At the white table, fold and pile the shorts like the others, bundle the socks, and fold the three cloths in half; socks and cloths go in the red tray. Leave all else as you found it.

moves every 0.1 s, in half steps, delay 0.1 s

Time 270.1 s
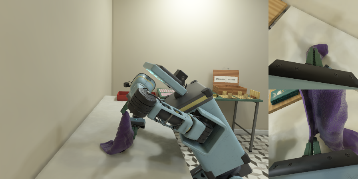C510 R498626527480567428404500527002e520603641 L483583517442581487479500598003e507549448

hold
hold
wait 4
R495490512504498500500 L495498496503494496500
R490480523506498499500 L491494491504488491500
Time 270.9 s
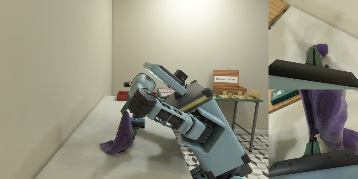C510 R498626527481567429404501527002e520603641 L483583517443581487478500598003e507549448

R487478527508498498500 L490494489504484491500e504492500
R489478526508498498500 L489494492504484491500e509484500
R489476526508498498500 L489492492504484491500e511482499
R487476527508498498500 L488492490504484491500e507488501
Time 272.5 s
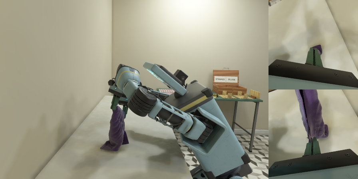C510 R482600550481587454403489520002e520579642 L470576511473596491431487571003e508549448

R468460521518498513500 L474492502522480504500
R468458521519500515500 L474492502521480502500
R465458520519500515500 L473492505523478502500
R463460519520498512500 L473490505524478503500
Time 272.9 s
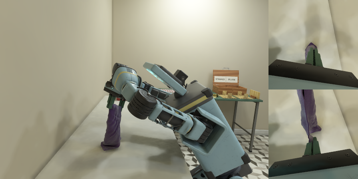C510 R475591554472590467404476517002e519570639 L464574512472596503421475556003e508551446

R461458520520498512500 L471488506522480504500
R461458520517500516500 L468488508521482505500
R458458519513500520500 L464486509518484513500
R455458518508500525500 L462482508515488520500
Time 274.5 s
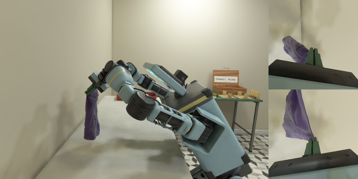C510 R437557569425566490434425507002e520555630 L431556520428566523435425512003e506552447

R461472511504500516500 L464476509507494514500
R463474512504500516500 L467476510507494514500
R477484507 L480486506
hold
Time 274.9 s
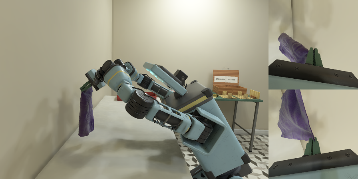C510 R429551572418557492442419505002e519554628 L424551523421557523442419505003e505552451

L502500499501500502500
L502500499
hold
hold
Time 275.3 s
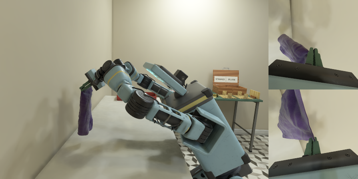C510 R428551572418557492443418505002e519554628 L424551523421557523443418505003e505552451

hold
hold
hold
hold
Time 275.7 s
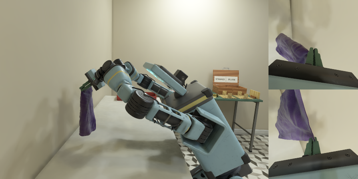C510 R428551572418557492442418505002e519554628 L424551523421557523443418505003e505552451

hold
hold
hold
hold
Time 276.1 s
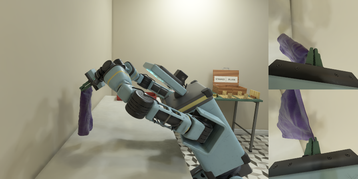C510 R428551572418557492442418505002e519554628 L424551523421557523443418505003e505552451

hold
hold
hold
hold
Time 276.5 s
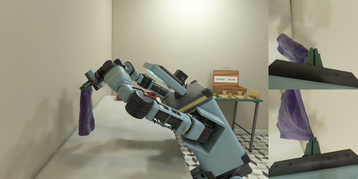C510 R428551572418557492442418505002e519554628 L424551523421557523443418505003e505552451

hold
hold
hold
hold
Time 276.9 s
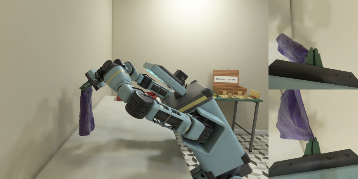C510 R428551572418557492442418505002e519554628 L424551523421557523443418505003e505552451

hold
hold
hold
L500500500506496499500
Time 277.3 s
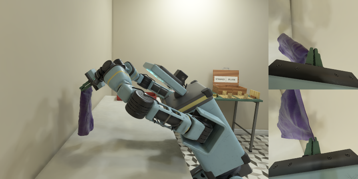C510 R428551572418557492442418505002e519554628 L424551523421557523443418505003e505552451

L500500500512490496500
L499500498516488496500
L500500500516488496500
L499500498518488495500
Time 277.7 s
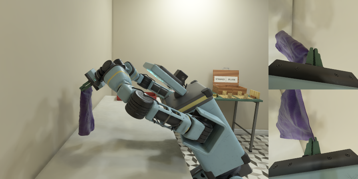C510 R428551572418557492442418505002e519554628 L424551523421557523441420494003e505553452

L500500500520486494500
L500500500521484493500
L500500500522482495500
L500500500524482494500
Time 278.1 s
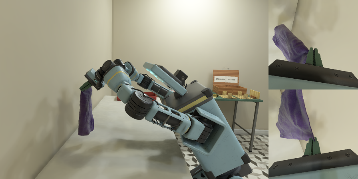C510 R428551572418557492442418505002e519554628 L424551523421557523439425475003e504553452

L500500500526482493500
L499500498526482493500
L499500498526482493500
L499500498526482493500
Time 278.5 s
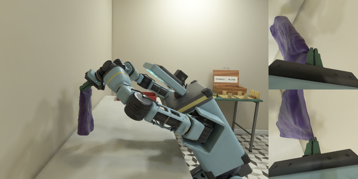C510 R428551572418557492442418505002e519554628 L424551523421556523440435454003e504554452

L500500500523482493500
L500500500521484493500
L499500498520484494500
L499500498518486495500
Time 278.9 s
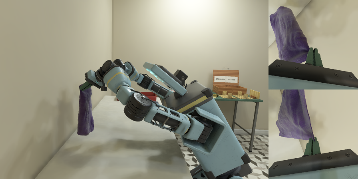C510 R428551572418557492442418505002e519554627 L424551523421557523444447436003e503555452

L499500498518488495500
L501500497516488496500
L501500497514490497500
L499500498508494498500
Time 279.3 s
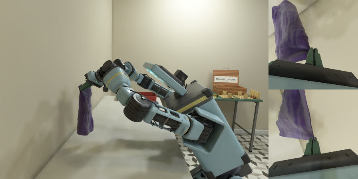C510 R428551571418557492442418505002e519554627 L424551523421556523448458425003e503556452

hold
hold
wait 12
L499498498502498499500
L499498498505494497500
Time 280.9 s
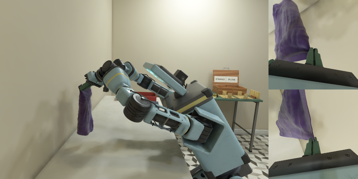C510 R428551571418557492442418505002e519554627 L424551523421556523449461423003e503556452

L501500497510492497500e503496496
L500500496514490497500
L498500496516488496500
L498500496518486495500
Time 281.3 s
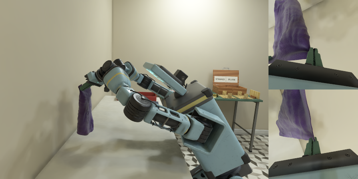C510 R428551571418557492442418505002e519554627 L424551523421556524453469417003e503556452

L499500498520484494500
L498500496521482493500
L498500496523482493500
L500500496526482493500
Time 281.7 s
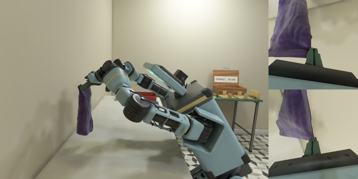C510 R428551571418557492442418505002e519554627 L424551523421557523462484409003e502557453

L500500496526480493500
L497500495526480493500
L498498496526480493500
L497498495524480494500
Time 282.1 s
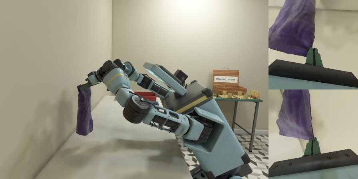C510 R428551571418557492442418505002e519554627 L424551523421557524474504403003e502558453

L499500494523482493500
L499500494521484493500
L497500495520484494500
L497500495520484494500
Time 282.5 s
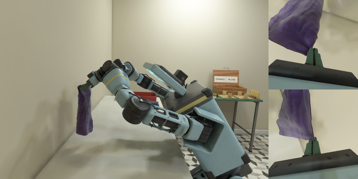C510 R428551571418557492442418505002e519554627 L424551523421557524486522403004e501559454

L499500494518484495500
L499500494516486496500
L497500495514488497500
hold
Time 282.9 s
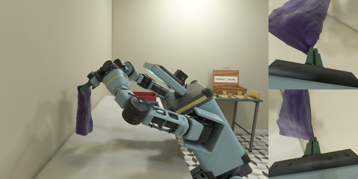C510 R428551571418557492442418505002e519554627 L424551523421556524497535406004e501560454

hold
hold
hold
hold
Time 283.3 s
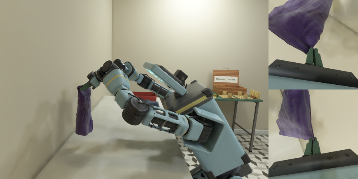C510 R428551571418557492442418505002e519554627 L424551523421556524498537407004e501560454

hold
hold
hold
hold
hold
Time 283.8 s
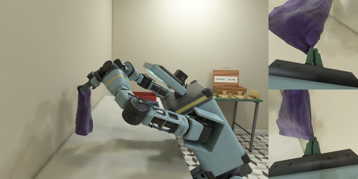C510 R428551571418557492442418505002e519554627 L424551523421556524498537407004e501560454

hold
hold
hold
hold
